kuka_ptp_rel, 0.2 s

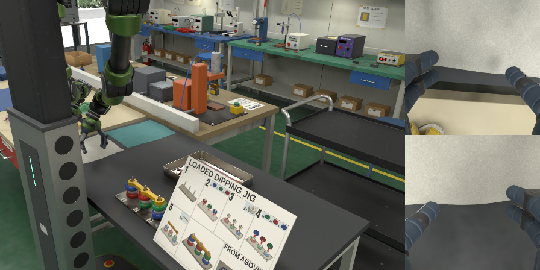R joints -67 27 43 38 -86 64, 212 254 54, 0 -1 -100, 100 -10 0, 74, tips 0 -46 145, 12 45 147, -12 45 147. L joints 46 -8 88 -31 -105 -53, 234 457 53, 0 0 -100, -100 10 0, 74, tips 0 46 146, 12 -45 147, -12 -45 147. Torso joints 787. Base. Camera -626 -1132 814, 69 60 -41, 66 -75 2

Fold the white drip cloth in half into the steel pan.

R: PTP_REL {A1 -0.03, A2 0.10, A3 -0.23, A4 0.02, A5 0.12, A6 -0.06}
R: GRIP(74.2)
L: PTP_REL {A1 0.10, A2 -0.01, A3 -0.03, A4 -0.04, A5 0.08, A6 -0.07}
L: GRIP(74.1)
SET_torso({t1 -17.6})
